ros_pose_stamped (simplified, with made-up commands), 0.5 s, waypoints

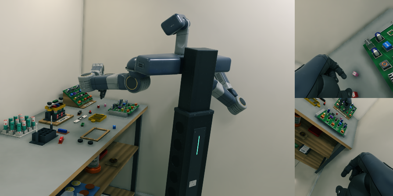R 295 -370 162, 0 0 -100, 82 57 0, 11, tips 14 28 124, 15 66 125, 7 43 74, -10 40 66, -21 39 60. L 661 97 81, 3 4 -100, -72 70 1, 13, tips 15 -27 124, 15 -66 126, 6 -43 74, -10 -41 65, -22 -39 59. Base. Camera -1182 1041 650, 79 -56 -26, -56 -82 9
right_pose: {position: {x: 0.2953, y: -0.3704, z: 0.1619}, orientation: {x: -0.463, y: -0.887, z: -0.001, w: 0.001}}
right_gripper: {position: 0.0114}
right_thumb: {thumb_x: 0.0144, thumb_y: 0.0281, thumb_z: 0.1238}
right_index: {index_x: 0.0155, index_y: 0.0658, index_z: 0.1249}
right_middle: {middle_x: 0.0065, middle_y: 0.0432, middle_z: 0.0742}
right_ring: {ring_x: -0.0099, ring_y: 0.0402, ring_z: 0.0660}
right_little: {little_x: -0.0210, little_y: 0.0388, little_z: 0.0598}
left_pose: {position: {x: 0.6606, y: 0.0971, z: 0.0812}, orientation: {x: -0.388, y: 0.921, z: 0.013, w: 0.023}}
left_gripper: {position: 0.0129}
left_thumb: {thumb_x: 0.0148, thumb_y: -0.0269, thumb_z: 0.1241}
left_index: {index_x: 0.0149, index_y: -0.0664, index_z: 0.1257}
left_middle: {middle_x: 0.0064, middle_y: -0.0432, middle_z: 0.0741}
left_ring: {ring_x: -0.0097, ring_y: -0.0406, ring_z: 0.0655}
left_little: {little_x: -0.0215, little_y: -0.0392, little_z: 0.0594}
base: {forward: 0.0000, left: 0.0000, turn_left: 0.000}

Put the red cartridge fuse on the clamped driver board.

right_pose: {position: {x: 0.2957, y: -0.3705, z: 0.1620}, orientation: {x: -0.463, y: -0.887, z: -0.001, w: 0.001}}
right_gripper: {position: 0.0115}
right_thumb: {thumb_x: 0.0145, thumb_y: 0.0279, thumb_z: 0.1238}
right_index: {index_x: 0.0158, index_y: 0.0651, index_z: 0.1248}
right_middle: {middle_x: 0.0065, middle_y: 0.0433, middle_z: 0.0744}
right_ring: {ring_x: -0.0100, ring_y: 0.0402, ring_z: 0.0659}
right_little: {little_x: -0.0208, little_y: 0.0388, little_z: 0.0599}
left_pose: {position: {x: 0.6673, y: 0.1221, z: 0.0394}, orientation: {x: -0.325, y: 0.946, z: 0.002, w: -0.001}}
left_thumb: {thumb_x: 0.0143, thumb_y: -0.0270, thumb_z: 0.1241}
left_index: {index_x: 0.0148, index_y: -0.0660, index_z: 0.1257}
left_middle: {middle_x: 0.0063, middle_y: -0.0433, middle_z: 0.0743}
left_ring: {ring_x: -0.0097, ring_y: -0.0406, ring_z: 0.0653}
left_little: {little_x: -0.0213, little_y: -0.0391, little_z: 0.0591}
base: {forward: 0.0001, left: 0.0000, turn_left: 0.001}
